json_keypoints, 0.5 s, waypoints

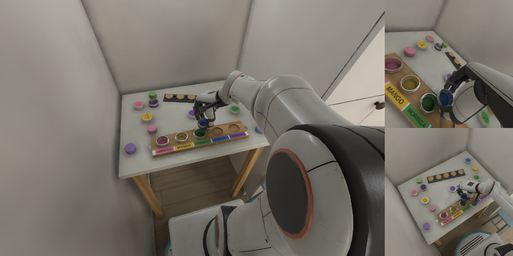R 517 -51 78, 0 1 -100, 98 22 1, 48, tips 21 31 177, 34 101 179, 9 100 178, -14 60 80, -31 59 72. Camera 17 136 622, 65 -17 -74, -25 -97 0
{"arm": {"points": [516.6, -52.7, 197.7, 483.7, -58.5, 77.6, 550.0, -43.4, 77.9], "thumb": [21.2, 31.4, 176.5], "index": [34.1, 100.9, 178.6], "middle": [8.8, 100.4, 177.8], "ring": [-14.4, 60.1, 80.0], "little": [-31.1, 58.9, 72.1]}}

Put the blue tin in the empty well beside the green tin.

{"arm": {"points": [488.0, -111.7, 181.7, 460.6, -115.6, 62.0, 513.1, -106.4, 61.5], "thumb": [22.2, 41.0, 174.9], "index": [33.1, 94.2, 177.6], "middle": [8.8, 97.5, 177.1], "ring": [-14.8, 60.5, 79.9], "little": [-30.3, 58.5, 72.4]}}
